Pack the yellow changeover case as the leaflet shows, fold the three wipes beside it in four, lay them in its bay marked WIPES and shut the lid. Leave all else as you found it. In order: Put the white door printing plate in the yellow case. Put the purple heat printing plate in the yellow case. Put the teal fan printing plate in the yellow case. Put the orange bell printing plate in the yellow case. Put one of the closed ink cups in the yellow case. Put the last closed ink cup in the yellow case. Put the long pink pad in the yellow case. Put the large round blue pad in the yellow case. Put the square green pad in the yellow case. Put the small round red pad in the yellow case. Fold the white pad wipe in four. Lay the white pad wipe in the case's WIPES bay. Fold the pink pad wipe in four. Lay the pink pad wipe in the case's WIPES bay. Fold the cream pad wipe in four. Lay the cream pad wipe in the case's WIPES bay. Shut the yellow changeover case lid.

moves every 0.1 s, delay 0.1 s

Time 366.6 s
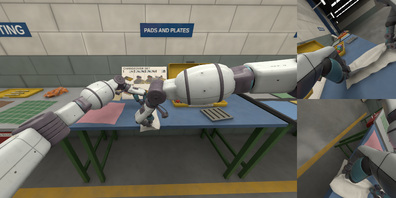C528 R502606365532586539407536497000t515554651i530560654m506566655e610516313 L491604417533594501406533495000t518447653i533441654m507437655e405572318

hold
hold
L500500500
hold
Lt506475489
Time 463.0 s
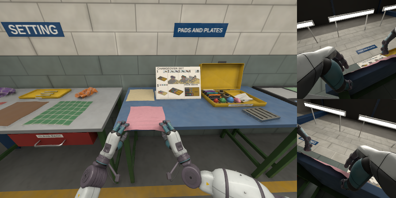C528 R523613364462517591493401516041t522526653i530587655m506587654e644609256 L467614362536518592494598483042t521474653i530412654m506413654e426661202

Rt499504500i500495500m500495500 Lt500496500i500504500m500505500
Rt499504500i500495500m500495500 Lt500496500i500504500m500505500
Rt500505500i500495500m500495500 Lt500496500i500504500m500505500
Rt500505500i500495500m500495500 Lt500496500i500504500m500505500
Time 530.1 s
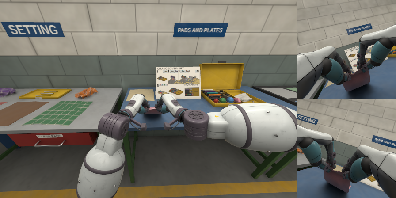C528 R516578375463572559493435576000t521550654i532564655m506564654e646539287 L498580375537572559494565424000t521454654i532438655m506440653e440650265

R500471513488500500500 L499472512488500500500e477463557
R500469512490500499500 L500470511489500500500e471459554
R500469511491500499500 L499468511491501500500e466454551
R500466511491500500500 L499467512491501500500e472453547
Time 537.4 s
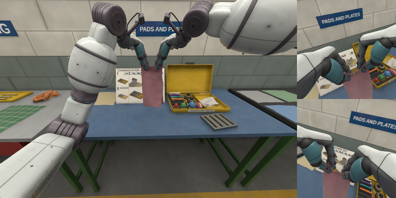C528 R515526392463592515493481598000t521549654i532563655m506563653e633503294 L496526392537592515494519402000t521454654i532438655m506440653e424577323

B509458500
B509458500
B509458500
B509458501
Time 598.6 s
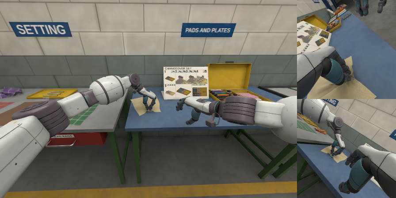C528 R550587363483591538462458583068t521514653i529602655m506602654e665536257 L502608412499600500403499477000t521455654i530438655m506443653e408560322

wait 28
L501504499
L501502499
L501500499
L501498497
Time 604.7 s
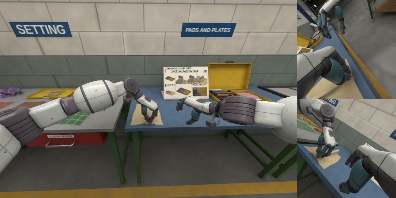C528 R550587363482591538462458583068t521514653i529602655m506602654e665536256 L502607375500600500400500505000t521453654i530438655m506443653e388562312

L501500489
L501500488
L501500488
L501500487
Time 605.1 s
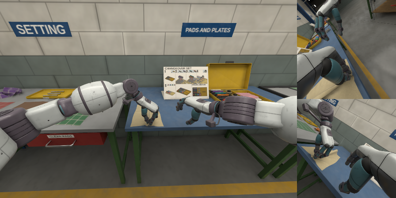C528 R550587363482591538462458583068t521514653i529602655m506602654e665536256 L503607371500600500400500505000t521453654i530438655m506443653e386562311

L501500487
L501500487
L501500489
L501500490e495498497
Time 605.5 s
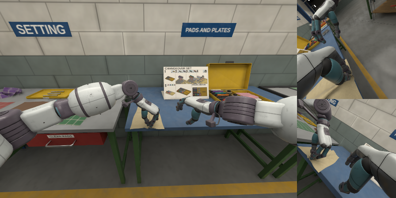C528 R550587363482591538462458583068t521514653i529602655m506602654e665536256 L503607365500600500400500505000t521453654i530438655m506443653e384562309

L500500493e496497498
L500500495
hold
hold
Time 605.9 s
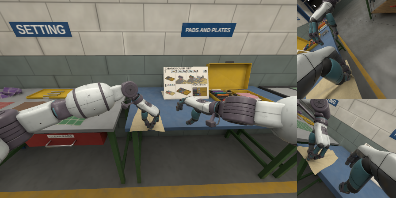C528 R550587363482591538462458583068t521514653i529602655m506602654e665536256 L503607363500600500400500505000t521453654i530438655m506443653e383562309

hold
Lt503476490i499513494m500501498
Lt502499498i500491501m500483502
Lt501527501i499468501m500458505
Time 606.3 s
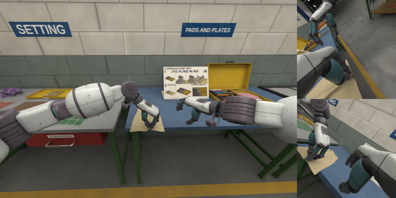C528 R550587363482591538462458583068t521514653i529602655m506602654e665536256 L503607363500600500400500505000t520452653i531438655m506442652e383562309

Lt502529501i499463500m500458502
Lt500533500i499470499
Lt500517499i500485498
Lt500508499i500495499
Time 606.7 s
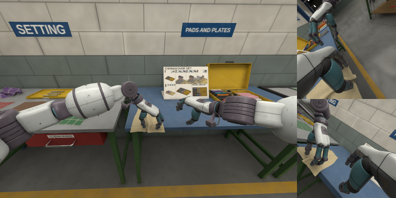C528 R550587363482591538462458583068t521514653i529602655m506602654e665536256 L503607363500600500400500505062t521482653i530401655m506400655e383562309

Lt500502500i500498500m500499500
hold
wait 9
L500499500
R499500500 L500498500
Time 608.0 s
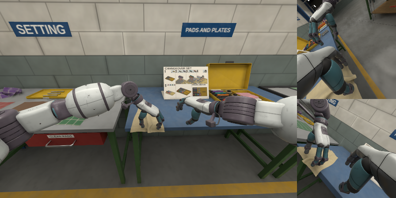C528 R550587363482591538462458583068t521514653i529602655m506602654e665536256 L503607363500600500400500505069t521487653i530397655m506398655e383562309

R498500499501500500500 L500494500
R497501498 L499490499500499500500
R497501498502500501500 L499487499500498499500
R495501497502500501500 L498485499500498499500
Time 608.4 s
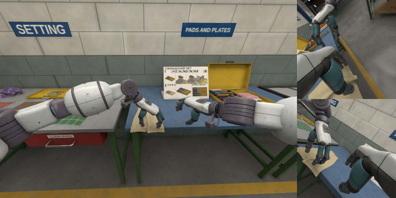C528 R549587362482590540463456582068t521514653i529602655m506602654e665537257 L503603362500600500400500503069t521487653i530397655m506398655e382560309

R495503497503500501500 L496486499501496498500
R494503497503500501500 L493488498502494496500
R495502498503500502500 L492492498502494496500
R497501499
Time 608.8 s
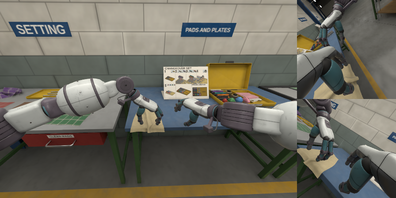C528 R547588361481588543464453580068t521514653i529602655m506602654e665539257 L501598362504600502400504497069t521487653i530397655m506398655e379559307

hold
hold
hold
hold
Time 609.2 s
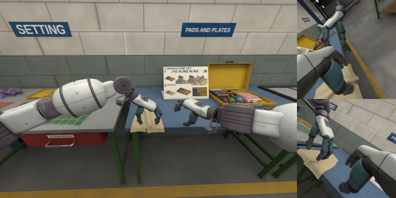C528 R547588361480588544464452580068t521514653i529602655m506602654e665539257 L501598362505600503400505495069t521487653i530397655m506398655e377559305

R497502498502500500500 L494498499501495496500e488499491
R495504497504500501500 L488497498503491493500
R493505496505500502500 L484496497505488492500
R493503496506500503500 L485497497505488491500
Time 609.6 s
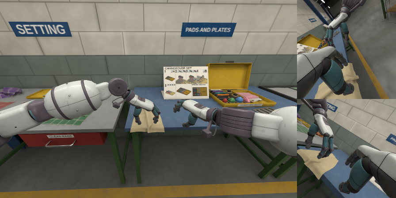C528 R545589360479585548465448578068t521514653i529602655m506602654e665542257 L497596362511599508402513485069t521487653i530397655m506398655e369560299

R494504497505500503500 L486497498504488491500
R495506497505500502500e499507501 L486498498504488491500
R494506497505500502500e499505502 L485497498505487491500
R493505496506500503500e501508500 L485498497505487491500
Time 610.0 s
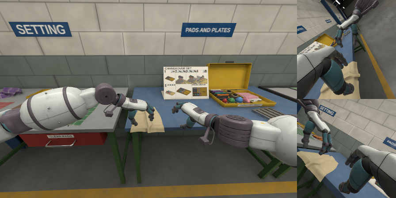C528 R543591360476581554467441574068t521514653i529602655m506602654e665545256 L492596361521597516408525470069t521487653i530397655m506398655e361562291

R493505496505500503500e501510500 L485498496504488491500
R495505497505500502500 L486499496504488491500
R495505498505500502500 L486498497504488491500
R494505497506500502500 L486499497505488491500
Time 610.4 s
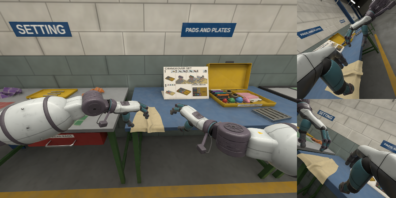C528 R540592358473576560469435569068t521514653i529602655m506602654e665548257 L486594360529592526419538456069t521487653i530397655m506398655e352563279

R493505497505500502500 L486498497505488491500
R494505497505500503500 L487499497504488492500
R494505497505500503500 L487498498504488492500
R494505497505500502500 L488499497505488492500e492518477
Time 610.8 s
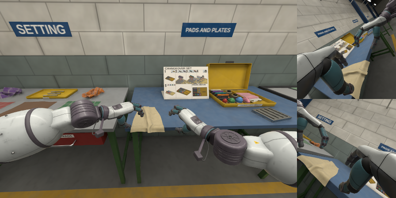C528 R537594357470569566472428563068t521514653i529602655m506602654e664554258 L480593360535585539435552444069t521487653i530397655m506398655e346570266

R494505497506500502500 L487500497505487492500e494520477
R494506497506500503500 L487501497505488491500
R494508497506500503500 L489503497506489492500
R494508497506500503500 L492506496508491493500
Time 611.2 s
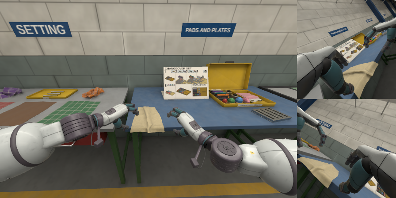C528 R535596356468563571474423558068t521514653i529602655m506602654e663558259 L475593359537579549451562439069t521487653i530397655m506398655e344577259

R494509497507500503500 L495509496510492493500e503533478
R494511497508500503500 L497512495511494493500e504532478
R494512497509501503500 L500514494511495493500e506533478
R494511497509501504500 L500516494512495494500e510536477
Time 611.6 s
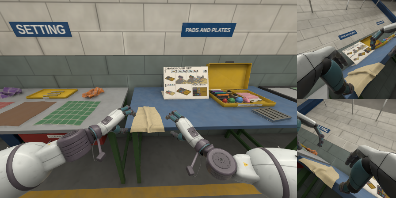C528 R532599355466554577478416549068t521514653i529602655m506602654e661564260 L473595357539567563464574444069t521487653i530397655m506398655e344589249

R493511497508501504500 L500516494512495494500e513540475
R493512497508500504500 L501517494512496494500e517544473
R494512497509501504500 L501516495512496494500e523551469
R494512497509501504500 L501516495512495494500e532558463
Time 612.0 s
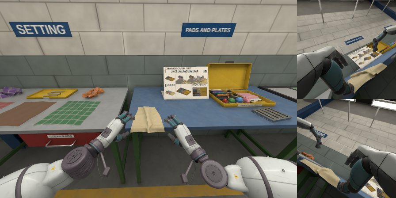C528 R530603354464542583483409538068t521514653i529602655m506602654e658572263 L474601355540551576474586456069t521487653i530398655m506398655e349604239

R494512498508501503500 L501516495512495493500e543565456
R494511497508501503500 L500517495512495493500e554568450
R494511497508501503500 L499517496511495494500e555559453
R494509498507500503500 L499515497509495495500e546543464
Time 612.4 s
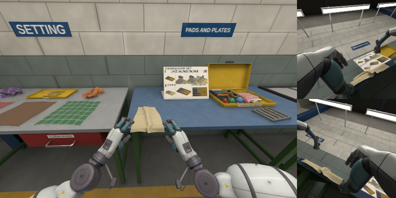C528 R527607353463530588488404527068t521514653i529602655m506602654e655580265 L474606353540534585485594470069t521487653i530398655m506398655e365629222

R495508499506500503500 L500513498508496496500e532526477
R496509498506500503500 L500512498508497496500e519514487
R497507498505501502500 L501509497507498496500e510507494
R498505499503501501500 L502506497505499498500
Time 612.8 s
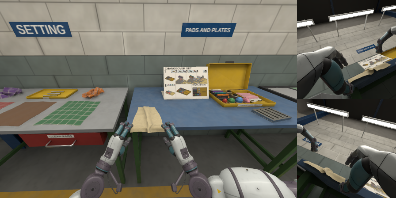C528 R525610352463519591493402517068t521514653i529602655m506602654e650587268 L474611351537519591493598482069t521487653i530398655m506398655e380642210

R498502500 L501503499502499499500
hold
hold
hold
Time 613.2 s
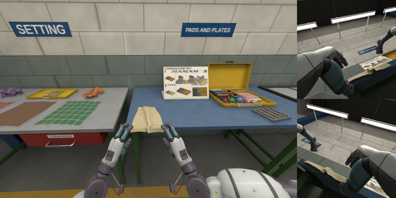C528 R525611352463518591493402516068t521514653i529602655m506602654e649588269 L474612351536518592494598484069t521487653i530398655m506398655e380642211

R500500501 L500500501
R499500503 L501501503
R498501507 L502502506
R497502510 L503502509
R496503512 L503502511
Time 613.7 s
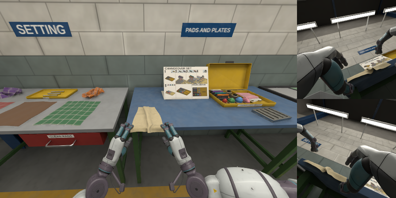C528 R524611355463518591493402516068t521514653i529602655m506602654e648588270 L474612354536517592494598484069t521487653i530398655m506398655e381643213

R496502512e494500509 L503503511
R496502512 L503502510
R497502511 L503502510
R498502508 L502502507
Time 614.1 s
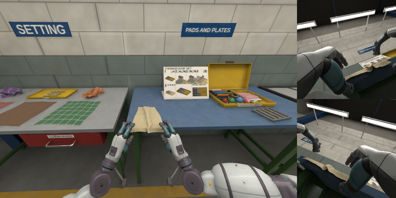C528 R522612360463518591493402516068t521514653i529602655m506602654e646589273 L476613358536518592494598484069t521487653i530398655m506398655e383644217

R499501505 L501501504
R499500502
L500500501
hold
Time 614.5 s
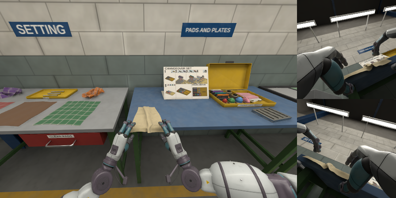C528 R522613361463518591493402516068t521514653i529602655m506602654e645589274 L476614359536517592494598484069t521487653i530398655m506398655e383644218

L500500500
Rt500502500i500499500m500498500 Lt500497500i500502500m500502500
Rt500505500i500495500m500495500 Lt500494500i500505500m500505500
Lm500505500
Rt500504500i500495500m500495500 Lt500495500i500505500m500505500
Rt500504500i501495500m500495500 Lt500496500i500505500m500505500
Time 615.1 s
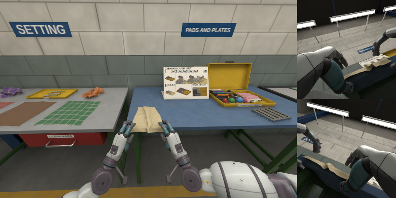C528 R522613361463518591493402516060t522518654i529599655m506598654e645589274 L476614359536518592494598484060t521482653i530401655m506402655e383644218

Ri501495500m500495500 Li500505500m500505500
Rt500504500i500494500m500495500 Lt500497500i500505500m500505500
Rt500504500i500494500m500495500 Lt500496500i500505500m500505500
Rt500504500i500494500m500495500 Lt500496500i500505500m500505500
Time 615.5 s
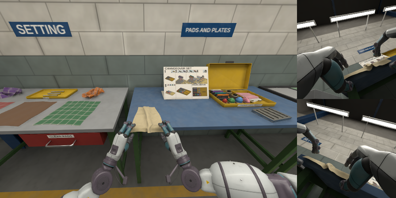C528 R522613361463518591493402516051t522521654i530593655m506593654e645589274 L476614359536518592494598484051t521478653i530407655m506408655e383644218

Rt500505500i500494500m500495500 Lt500496500i500505500m500505500
Rt500505500i500494500m500495500 Lt500496500i500505500m500505500
Rt500505500i500494500m500495500 Lt500496500i500505500m500505500
Rt499505500i500494500m500495500 Lt500496500i500505500m500505500
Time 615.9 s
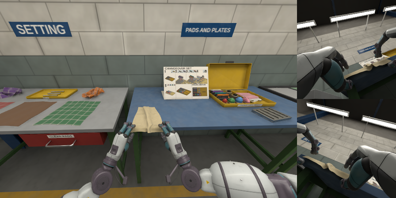C528 R522613361463518591493402516037t522528654i530584655m506586654e645589274 L476614359536518592494598484038t522473653i530414655m506415655e383644218

Rt499505500i500494500m500495500 Lt500496500i500505500m500505500
Rt500506500i500494500m500495500 Lt500495500i500505500m500505500
Rt500506500i500494500m500495500 Lt500495500i500505500m500505500
Rt500506500i500494500m500495500 Lt500495500i500505500m500505500
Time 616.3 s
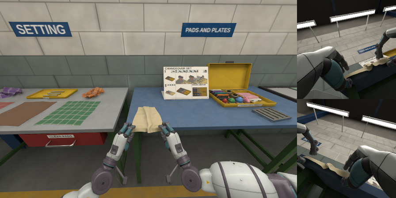C528 R522613361463518591493402516026t521533654i530578655m506580655e645589274 L476614359536518592494598484029t522469653i530420655m506420655e383644218

Rt500506500i500494500m500495500 Lt500495500i500505500m500505500
Rt500506500i500494500m500495500 Lt500495500i500505500m500506500
Rt500506500i500493500m500495500 Lt499495500i500506500m500506500
Rt500506500i500493500m500495500 Lt499495500i500506500m500506500
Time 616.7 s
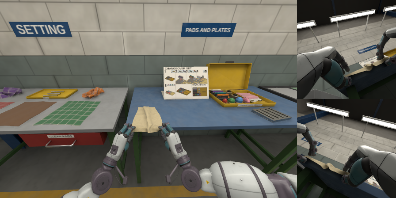C528 R522613361463518591493402516010t522541654i530570655m506573655e645589274 L476614359536518592494598484015t522462653i530426655m506428655e383644218

Rt500506500i500493499m500495500 Lt500495500i500506500m500506500
Rt500506500i500494499m500495500 Lt500495500i500506500m500506500
Rt500507499m500494499 Lt500495500i500506500m500507499
Rt500508499m500493499 Lt500495500i500506499m500503499
